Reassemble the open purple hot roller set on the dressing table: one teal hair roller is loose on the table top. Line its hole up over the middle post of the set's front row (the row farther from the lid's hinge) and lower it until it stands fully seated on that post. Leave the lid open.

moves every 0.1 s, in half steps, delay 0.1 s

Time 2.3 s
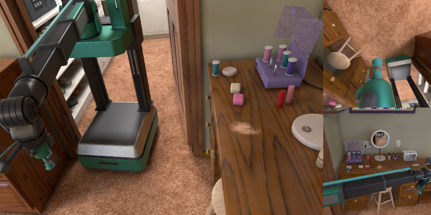C537 R408625361500600500402500518040e406577385

hold
R505498506
R516498519500498500500
R536496536500496500500
R555492557500494500500
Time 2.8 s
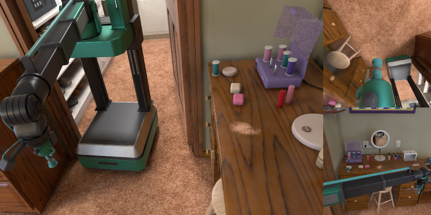C537 R412624364500600500401500517040e409576389

R570490572500494500500
R576490581500494500500
R577490582500492500500
R577490579500492500500
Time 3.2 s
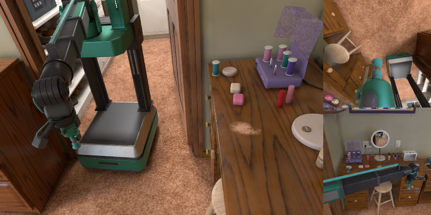C537 R427622380500600500401500512040e422574405

R578490580500492500500
R579492583501492498500
R577492582501492498500
R579490583500492500500
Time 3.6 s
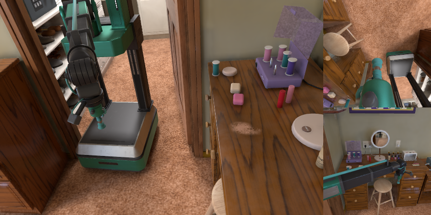C537 R443620397500600500400500506040e436573421

R580490581500492500500
R578490580500492500500
R577490579501494498500
R577490582501492498500
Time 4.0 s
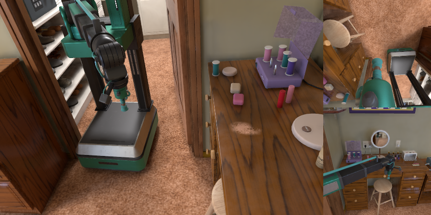C537 R460618414500600500400500501040e449571437

R579490583500492500500
R578490580500492500500
R578490580500492500500
R577490582501492498500
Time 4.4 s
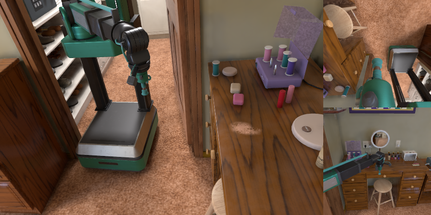C537 R476616432500600499400500495040e463569453

R579490583501492498500
R579490583500492500500
R577490579500494500500
R580490581501494498500
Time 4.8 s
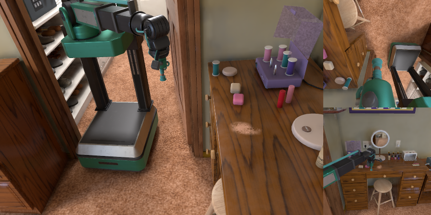C537 R493614449500600499401500489040e477568469

R578490580501492498500
R577490582500492500500
R577490582500492500500
R579490583500492500500
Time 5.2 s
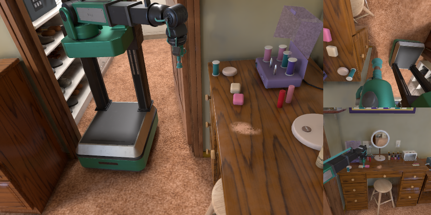C537 R509612466500600499401500484040e491566483

R579490583503492499500
R578490580503492499500
R578496580500490500500
R580502581500488500500
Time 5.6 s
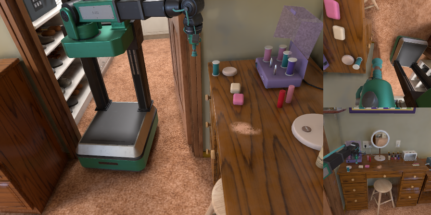C537 R525610483500600500403500478040e505564498

R579514583501490498500
R575526578501492498500
R568540574500494500500
R561548563500494500500
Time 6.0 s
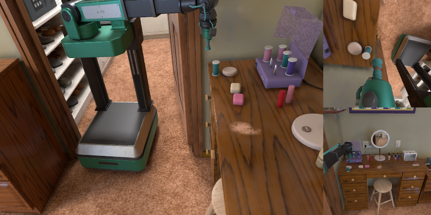C537 R541615500500600500404499472040e519569512

R548546550
R532536531501498498500
R516520516501498498500
R505510506
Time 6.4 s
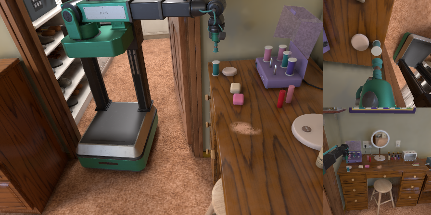C537 R549623508500600500405500469040e526575518

hold
hold
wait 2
R499508497500500500460
R498522496
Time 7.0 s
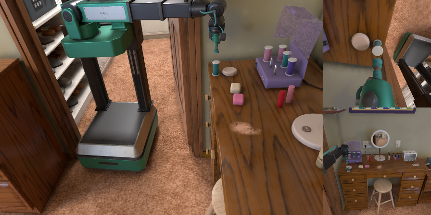C537 R549624508500600500405500469040e526576518

R498538496
R499550497
R499544497
R499532497
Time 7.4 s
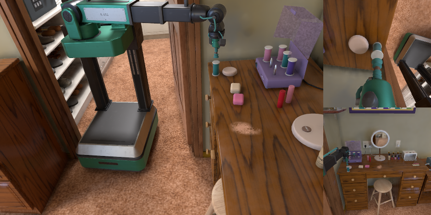C537 R549632507500600500405500469040e526584517

R500524500
R500516500
R500508500
R500506500
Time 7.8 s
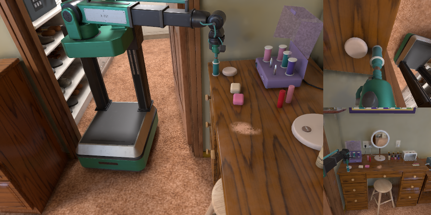C537 R549636507500600500405500469000e526586517

R500496500
R500482500
R500456500
R501434498
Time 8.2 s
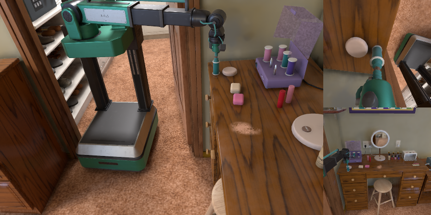C537 R549632507500600500405500469000e526583517

R509420497
R519414494
R528420490
R535434488
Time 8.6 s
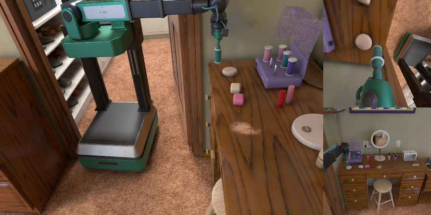C537 R552615506500600500405500469000e529568516

R530456489
R520470492
R509486497
R503496499
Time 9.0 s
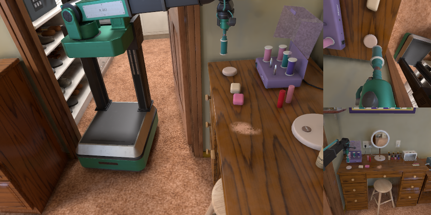C537 R557608504500600500405500469000e534562514

hold
hold
R511500495
R526500491
R547500484
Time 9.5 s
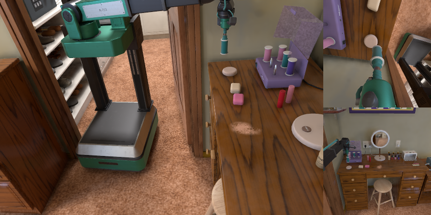C537 R558608504500600500405500469000e536562513

R564500478
R581502470
R590502467
R595500468
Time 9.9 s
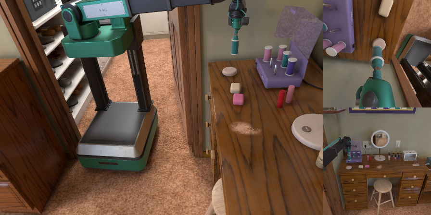C537 R572608499500600500405500469000e552562508

R591500470
R582500472
R574500473
R554500481
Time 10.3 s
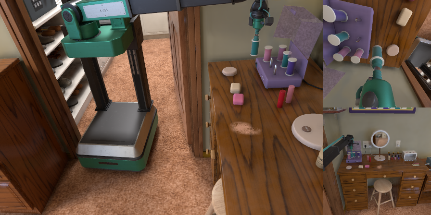C537 R591608492500600500405500469000e570562502

R534500489
R515498496
R504498498
hold
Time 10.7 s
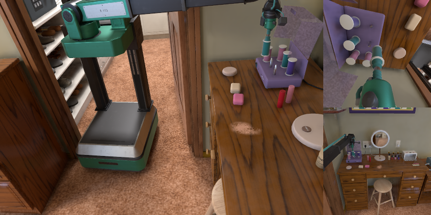C537 R597608490500600500405500469000e574562500

hold
R510502500
R521504497
R532506495
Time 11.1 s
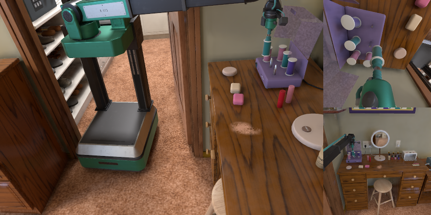C537 R599609490500600500405500469000e576562500

R533508494
R524512497
R511516498
R503518499
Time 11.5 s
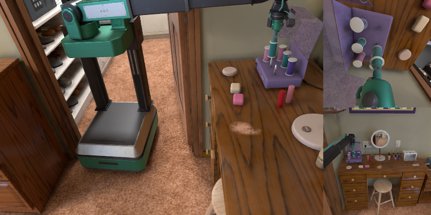C537 R604611490500600500405500469000e581564499

R500518500
R500522500
R500526500
R500530500
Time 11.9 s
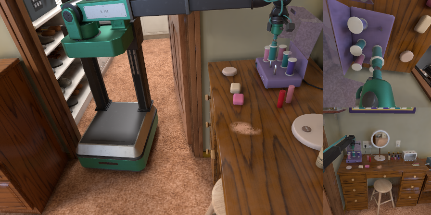C537 R604616489500600500405500469000e581569499

R500530500
R500528500
R498526499
R498524499
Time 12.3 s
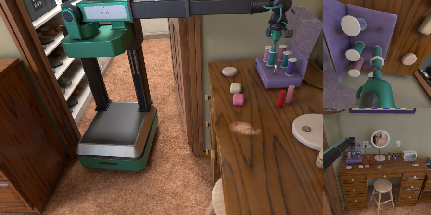C537 R604622489500600500405500469000e581574499

R500516500
R500508500
hold
hold
R500504500499500502530
